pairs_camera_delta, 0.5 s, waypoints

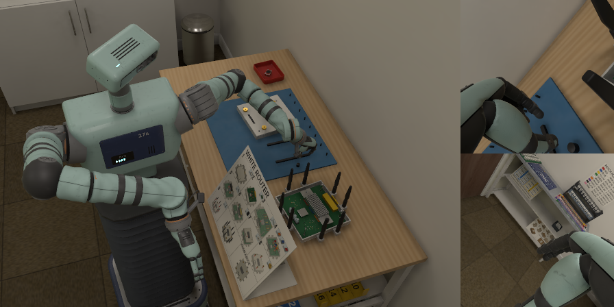R -97 279 1167, -2 67 74, 40 69 -61, 81, tips 13 -10 103, 18 89 104, 3 90 105. L 294 4 1761, -7 59 80, -92 27 -28, 15, tips 12 -20 105, 13 -58 106, 5 -37 62. Base. Camera 1405, 2 -67 -74

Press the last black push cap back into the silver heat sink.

R: position x=+0 y=+0 z=+0 | L: position x=-16 y=+16 z=+47 rotation rx=+0.9 ry=-0.9 rz=-0.7 grip=+1 thumb thumb_x=+0 thumb_y=+0 thumb_z=+0 index index_x=+0 index_y=+0 index_z=+0 middle middle_x=+0 middle_y=+0 middle_z=+0 | base forward=+0 left=+0 turn_left=+0.0
